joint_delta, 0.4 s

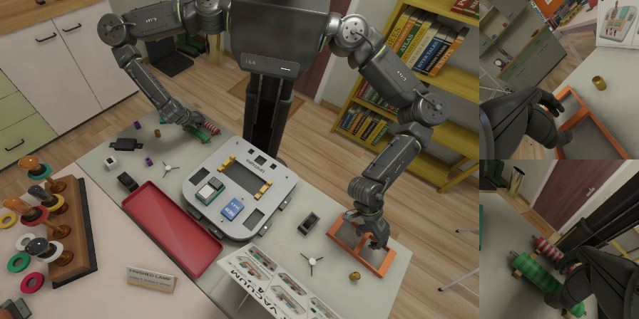R joints 66 72 -116 123 94 -64 -112, 200 -262 38, 0 0 -100, -91 42 0, 40, tips 13 13 104, 20 65 105, 5 65 105, -8 34 56, -18 33 50. L joints 42 62 -66 95 29 -78 103, 498 426 60, 0 0 -100, -48 -88 0, 32, tips 13 -17 104, 20 -61 105, 5 -61 105, -8 -34 56, -18 -33 50. Torso joints 813. Base. Camera 835 73 813, -56 -12 -82, -26 96 4

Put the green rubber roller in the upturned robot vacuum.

R491479489474499518491487t500506500i500492500m500492500r500500500l500500500 L499500500500500501501501t500501500i500500500m500500500r500500501l500500500 B500500500
